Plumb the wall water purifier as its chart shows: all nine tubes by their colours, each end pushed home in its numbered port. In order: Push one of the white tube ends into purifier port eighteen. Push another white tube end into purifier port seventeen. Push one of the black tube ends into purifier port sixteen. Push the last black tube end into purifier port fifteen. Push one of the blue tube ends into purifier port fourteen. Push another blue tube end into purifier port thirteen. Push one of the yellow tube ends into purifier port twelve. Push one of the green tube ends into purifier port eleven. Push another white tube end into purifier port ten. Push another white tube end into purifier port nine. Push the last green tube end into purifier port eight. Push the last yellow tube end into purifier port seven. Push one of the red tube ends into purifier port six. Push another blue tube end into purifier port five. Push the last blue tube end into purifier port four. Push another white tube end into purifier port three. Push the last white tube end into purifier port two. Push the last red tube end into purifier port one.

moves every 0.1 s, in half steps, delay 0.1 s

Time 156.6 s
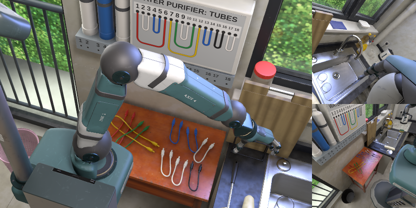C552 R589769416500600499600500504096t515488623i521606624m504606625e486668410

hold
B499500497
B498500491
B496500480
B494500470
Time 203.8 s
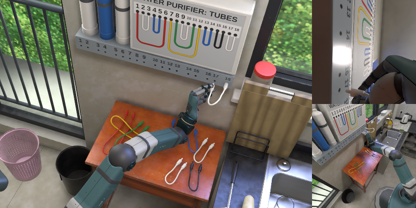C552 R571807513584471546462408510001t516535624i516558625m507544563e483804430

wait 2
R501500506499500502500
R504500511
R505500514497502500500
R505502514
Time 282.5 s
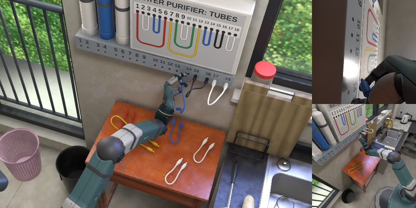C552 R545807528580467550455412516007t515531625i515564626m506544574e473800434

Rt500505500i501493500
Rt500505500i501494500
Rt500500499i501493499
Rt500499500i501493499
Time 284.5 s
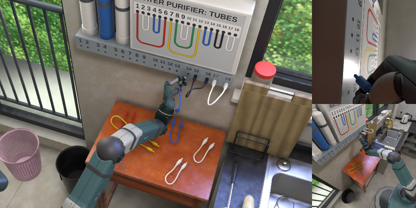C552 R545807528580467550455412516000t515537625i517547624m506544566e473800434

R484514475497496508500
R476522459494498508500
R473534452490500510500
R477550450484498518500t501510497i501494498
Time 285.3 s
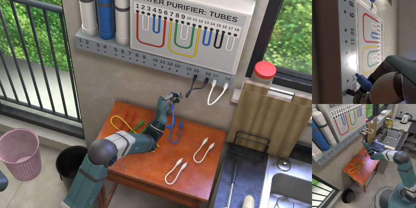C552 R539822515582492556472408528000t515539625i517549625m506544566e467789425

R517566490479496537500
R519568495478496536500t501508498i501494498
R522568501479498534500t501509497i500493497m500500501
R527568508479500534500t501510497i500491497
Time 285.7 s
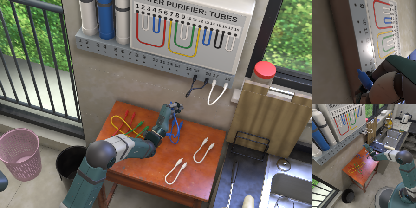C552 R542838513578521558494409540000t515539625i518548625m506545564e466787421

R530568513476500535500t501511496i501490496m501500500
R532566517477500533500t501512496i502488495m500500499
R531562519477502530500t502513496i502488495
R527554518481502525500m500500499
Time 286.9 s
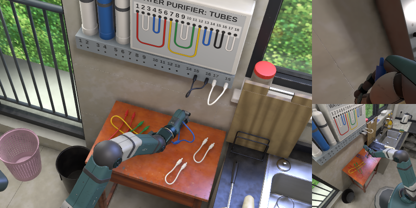C552 R553864519561565546529428563000t512539625i520545624m506545563e471792425

hold
hold
hold
hold
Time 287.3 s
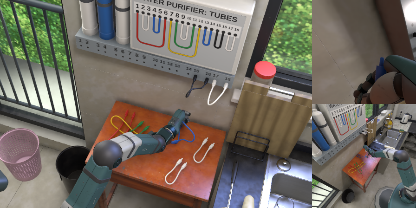C552 R553864519561564546529428563000t512540625i521545624m506545563e471792425

hold
hold
hold
hold
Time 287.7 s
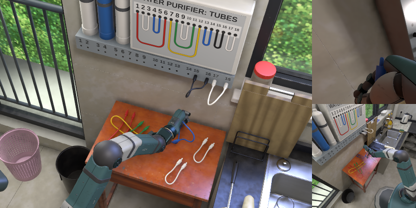C552 R553864519561564546529428563000t512540625i521545624m506545563e471792425

hold
hold
hold
hold
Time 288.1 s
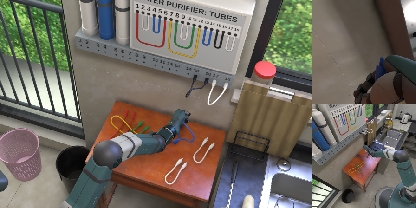C552 R553864519561564546529428563000t512540625i521545624m506545563e471792425

hold
hold
hold
hold
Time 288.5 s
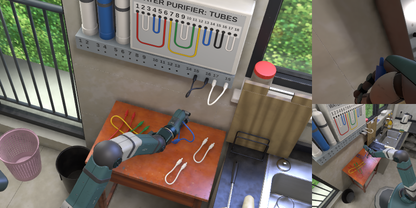C552 R553864519561564546529428563000t512540625i521545624m506545563e471792425

hold
hold
hold
hold
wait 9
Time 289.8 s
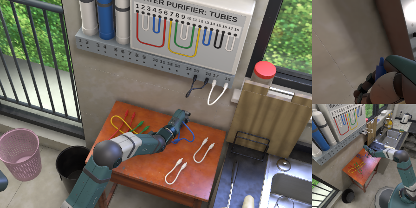C552 R553864519561564546529428563000t512540625i521545624m506545563e471792425

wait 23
R501510496500502503500
R503524490500502507500
R505542484499504512500
R506554479500504517500
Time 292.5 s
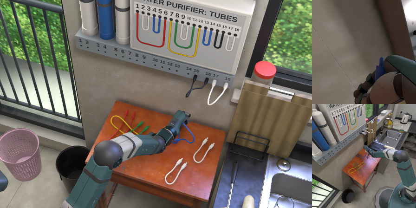C552 R553866518560566546531428563000t512540625i521545624m506545563e472792425

R507570475499506524500
R509580474498508529500
R514580485499510532500
R517570498499510534500
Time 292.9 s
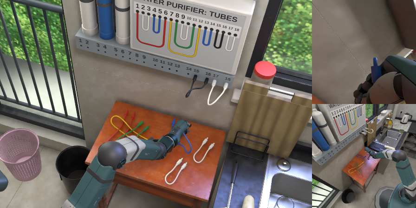C552 R554880513551575543544435561000t512540625i521545624m506545563e475796426

R518560509499510537500
R518552516499512537500
R519548522499512537500
R519546527498512536500
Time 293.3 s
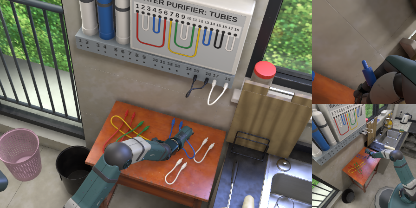C552 R557894514533585540564448557000t512540625i521545624m506545563e480802430

R521542536493510535500
R522538544489510534500
R521532551487508533500
R519526555485506529500
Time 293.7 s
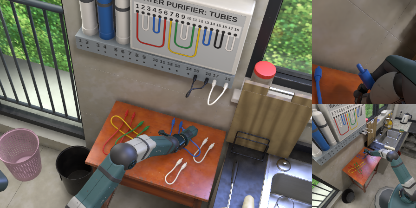C552 R560903521513593535579469553000t512540625i521545624m506545563e484811435

R515520549486504522500
R511514541487502518500
R510510530490502513500
R507508520494502508500
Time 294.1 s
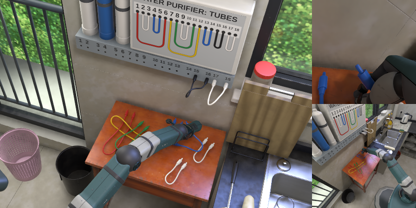C552 R563908531497597525584489553000t512540625i521545624m506545563e488825441

R503504510
hold
R500498500500500500500
hold
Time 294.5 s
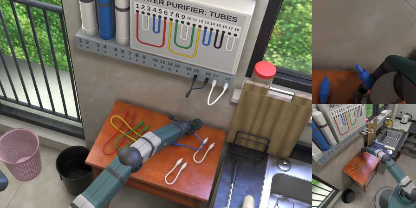C552 R563909534493597523585494553000t512540625i521545624m506545563e489830442

hold
hold
R500500500
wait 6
Rt504503498i498500499m500499503
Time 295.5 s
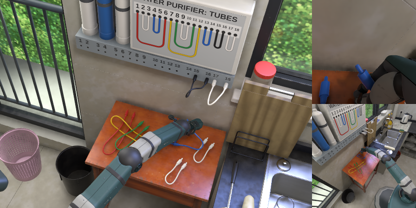C552 R564909534493597523585494553000t512540625i521545624m506545563e489830442

Rt503489500i497515502m500498507
Rt503481500i495526502m500500508
Rt502481500i497525501m500500506
Rt501488500i498517500m500500505
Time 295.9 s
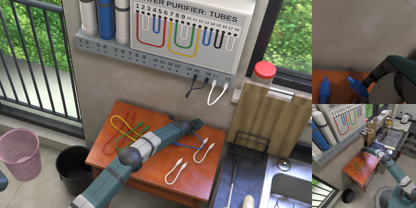C552 R564909534493597523585494553011t515527625i517563626m506544570e489830442

Rm500500502
Rm500500502
hold
Ri499500500
hold
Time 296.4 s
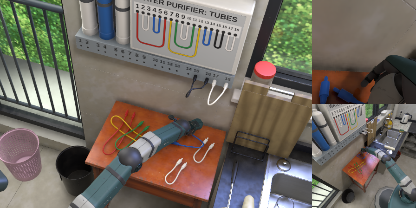C552 R564909534493597523585494553025t515519624i516575625m506544574e489830442

R500500497496500502500
R499498494492498504500t500499500i500501500
R497496490488496506500
R495494486484494508500
R492488481480492510500
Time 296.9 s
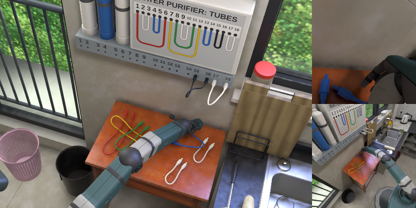C552 R563909532490598517584500554026t515518624i515575625m506544574e489832443

R490476477481492508500t500502500i500498500
R487456475492496504500t500506499i500494499m500500499
R483440472501502498500t500504500i500496500m500500501
R481436473508504496500t500504500i500497500m500500499
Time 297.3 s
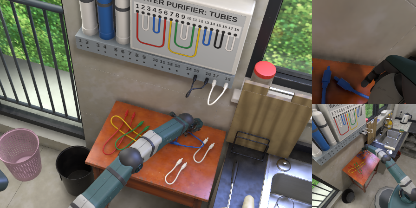C552 R561904528485599507582509557023t515520624i515573625m506544574e489829442

R483446477508504496500t500498500i500501500m500500501
R488460483507504498500t500503499i500496499m500500499
R493474490t500499500i500499500m500500501
R496486495t500504500i500496500m500500499
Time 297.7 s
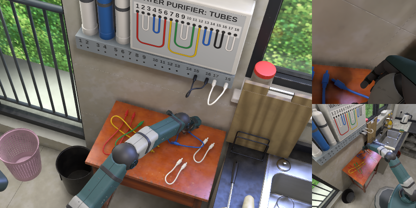C552 R558893523488598513583503555020t515522624i515571625m506543574e485813436

R498496499500500500500t501507499i501493499m500500497
Rt500510498i501491498
Rt500497501i500503501m500500502
R500502503t499496501i499504501
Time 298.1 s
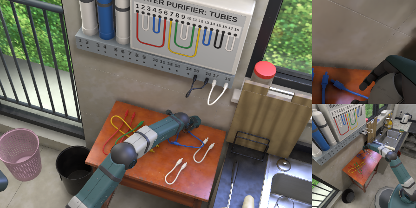C552 R557891523488598513584503555008t516530623i516563624m506543571e484812436

R500506513i499505501m500500502
R500512523502500501500t500501500i499500500m500500501
R500518533t500505499i500495499m500500499
R501520538503498500500t500501500i500499500m500500501
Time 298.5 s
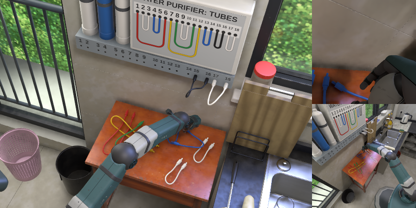C552 R557893525488598514584503555015t515526624i515568625m506543574e484814437

R501518536t500503500i500497500m500501500
R501512526501498498500t500498501i500502501
R500506513t500503500i500497500m500500499
Rt500499500i500499500m500500501
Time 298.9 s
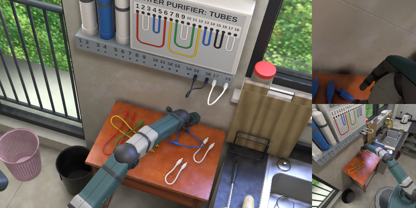C552 R558896532488598514583502556012t515528624i515566625m507544574e486822441

R500500500500500500500i500499500
Rt500499500
R500500500
R500502503
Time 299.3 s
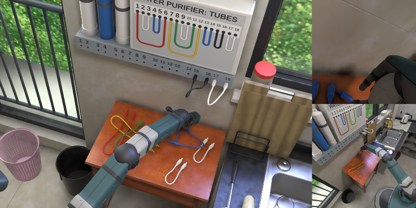C552 R558896532488598515583502556012t515528624i515565625m507544575e486822441

R501510506
R503522510500498500500
R506534515498496499500
R507544518497494498500
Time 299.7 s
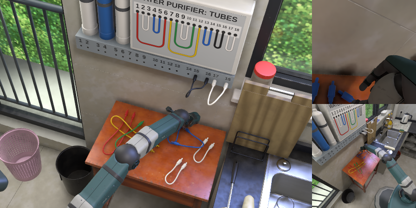C552 R558899534488598514582502557012t515528624i515565625m507544575e487827443

R504544515
R500540510498496499500
R501530506
R500524503
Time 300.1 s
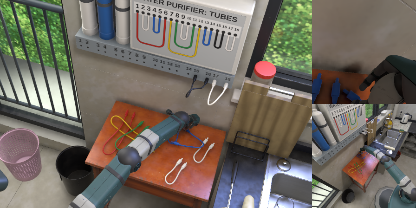C552 R559907536488599512581502559012t515528624i515565625m507544575e488834445

R499518502
R497512500
R500506500
hold
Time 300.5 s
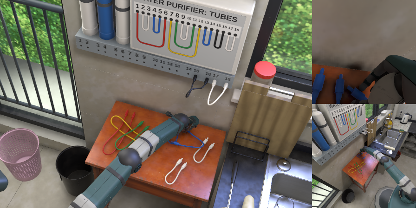C552 R559911537488599512580502560012t515528624i515565625m507544575e488837445

R500504500i500501500
hold
Rt500505500i500496500
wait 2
Rt500504500i501495500
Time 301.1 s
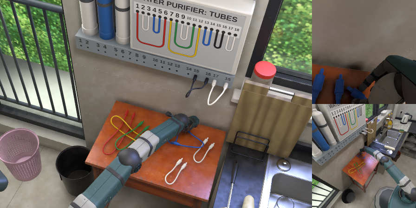C552 R559911537489599512580502560008t515531624i515563626m507544575e488837445

Rt500504500i501495500
Ri501494500
Rt500501500i500496499m500500499
Rt500501499m500500498
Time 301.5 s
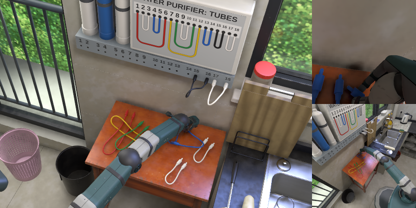C552 R559911537489599512580502560004t515534625i516561626m507544575e488837445

Rt500502499m500500497
Ri500498499m500500497
R498504499502502501500
R500504497505508504500
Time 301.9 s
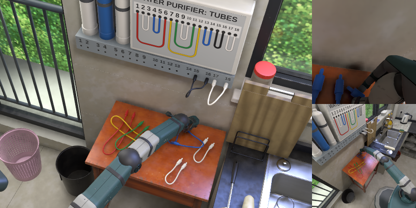C552 R559911537489599512580502560004t515533624i516560626m507544572e488837445

R501504496508514506500
R500506493513520510500
R503506490519528512500
R502508487525534514500
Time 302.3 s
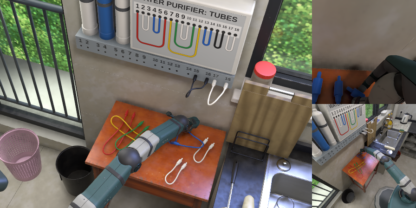C552 R559911537487597519585501552004t515533624i516560625m507544571e488834445

R504508485532540514500
R502510484539542515500
R502512481545544514500
R502514481550540513500
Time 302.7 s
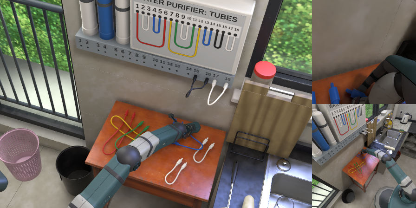C552 R559911535487589544596500529003t515533624i516560625m507544571e487826442

R503516480553536510500
R503516482552530507500
R503514482549524505500
R502514487540518503500
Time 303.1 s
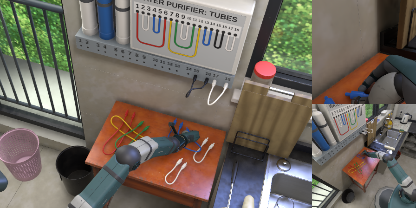C552 R560911533497566575600500504004t516533624i516559625m507544571e487823440

R501512488533512503500
R500510493524508501500
R502508494517506500500i500498499m500500499
Rt499500500i500500499m499500500
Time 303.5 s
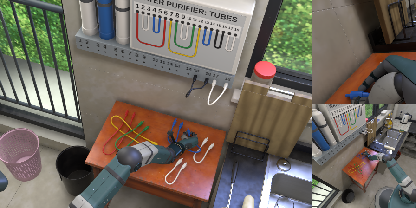C552 R560912531504546589600501495004t516533624i516559625m507544571e488826441

Rt499497500i499504500m500500502
Rt499496500i499506500m500499503
Rt499495500i499506501m500500503
Ri499506501m500500503
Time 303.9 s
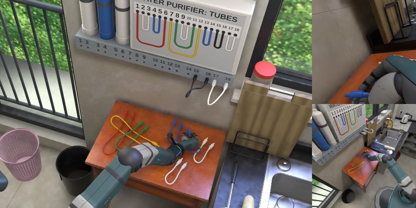C552 R561912531505543590600501494007t516531624i516561625m507543572e489827441

Rt499497500i499506501
Rt499498500
Ri499505501m499501501
Rm499501501
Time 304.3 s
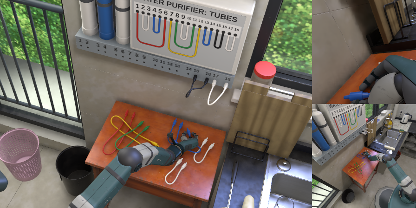C552 R561912531505543590600501494012t515527624i515565625m507543574e489827441

hold
hold
hold
Rt500503500i500498500
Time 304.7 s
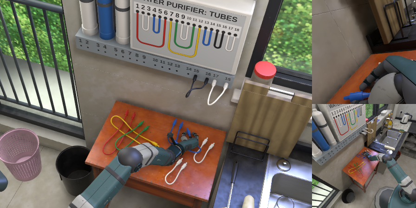C552 R561912531505543590600501494013t515527624i515566626m506544575e489827441

Rt500505500i500495500
R499506502t500505500i500494500m500500499
Rt500505500i500493500
Rt500505500i501493500
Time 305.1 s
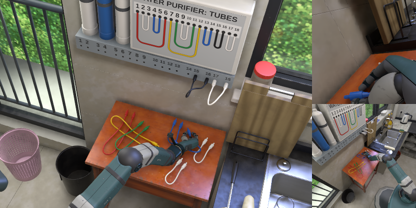C552 R561912531505542590600501494007t515531624i516562626m506544574e489827441

Rt500505500i501493500
Rt500503499i501494498
Rt500510497i501487496m500500498
Rt501517495i503481493m501500497
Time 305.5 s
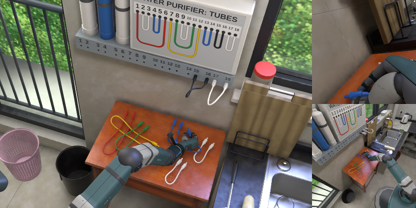C552 R561912531505543590600501494004t516532625i516559627m506544574e489827441

Rt501519494i503480493m501500497
Rm500500497
Rm500500497
Rm500500497
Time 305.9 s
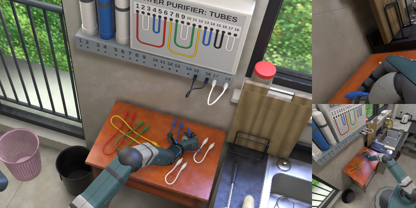C552 R561912531505542590600501494003t516533625i516558626m506544570e489827441

R498500499502500501500
R498492499m500500497
R500484500500500503500
R500476500t501515496i503485495m500500497
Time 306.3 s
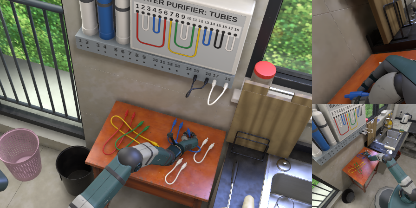C552 R561911531505542591600502493003t516533625i516557626m506544567e489826441

R500476500t500510498i502489497m500500497
R500478500500500500500t500510497
R500486500
hold
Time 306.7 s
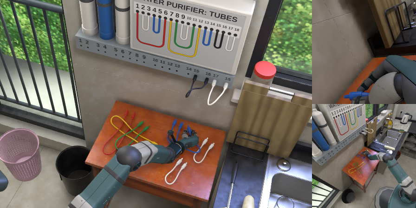C552 R561906531505542591600503493004t515533625i516558627m506545564e488823440

hold
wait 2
R500498500t501512497i502488496
R500494497503500500500t501514496i502486495
R498488496501500498500m500501499
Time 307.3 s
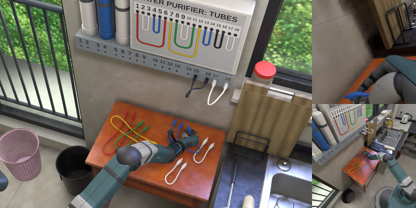C552 R561906531505542591600502493004t515532625i516557627m506544564e488822440

R496484492501500496500
R494474488499498492500
R492462484500498487500
R489448479499496482500
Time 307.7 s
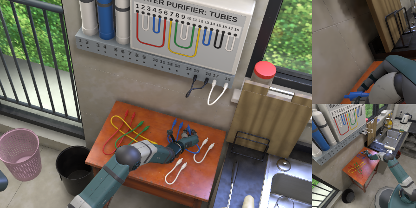C552 R560903529506541591600499494004t515532625i516557627m506545563e487819439

R485440474500496477500
R481428468497496470500t501516495i502485494
R477420465497494465500t502518494i503483493
R471412463497494458500t502520493i504481492
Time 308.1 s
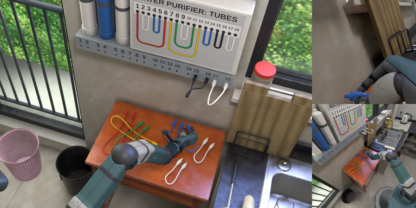C552 R557891524510541591599483496004t515532625i516557626m506546563e484810434

R469412461497496450500t502523492i504479491
R466412462497498445500t502524491i503477490
R465414463495500441500t503526490i502474488
R463416467494502438500t504527490i505475489
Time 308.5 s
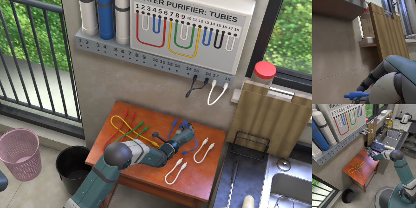C552 R552872515522539589587451500003t515533625i516557626m506545563e479799428

R463418469496504436500
R465422473496508436500
R467424480497512435500
R471424488498514433500
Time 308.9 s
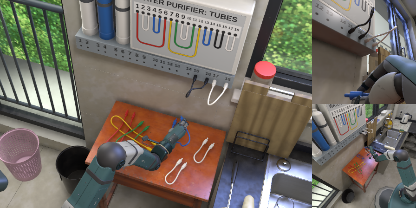C552 R544853508543528586554416501003t515533625i516557626m506545563e473792423

R475424496500518434500
R480422507502520438500
R485420516502522441500
R492420524504522445500
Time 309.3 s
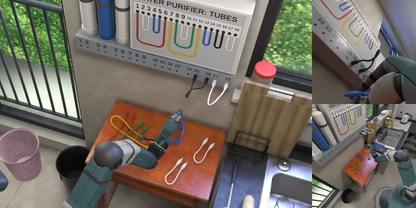C552 R540836507562506579512401498003t516533625i516557626m506545563e471792424

R497422530506522452500
R499426537506520459500
R503432540507518465500t501523491i504477490
R505442539506516472500t501525490i504475489
